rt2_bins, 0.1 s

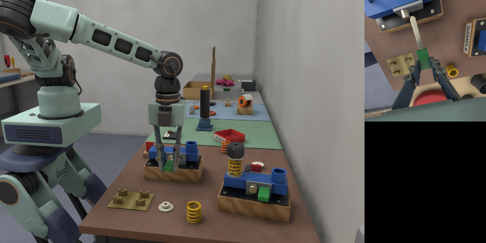R 435 -143 117, 0 0 -100, 100 1 0, 26. Base. Camera 603 -909 483, -16 94 -29, 99 16 -1

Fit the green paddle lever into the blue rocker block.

0 129 130 122 128 128 127 224 128 128 128
